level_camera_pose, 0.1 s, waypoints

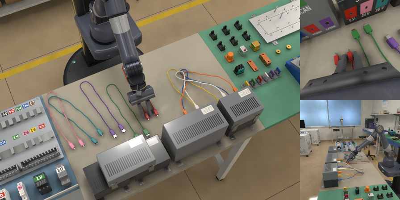R 16 1486 737, 26 77 -59, -91 0 -41, 25. Base. Camera 1503, 2 88 48, 100 -2 0
R504871434526577441409500459025 B500500500

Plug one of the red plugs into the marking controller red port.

R504871434526577441409500459000
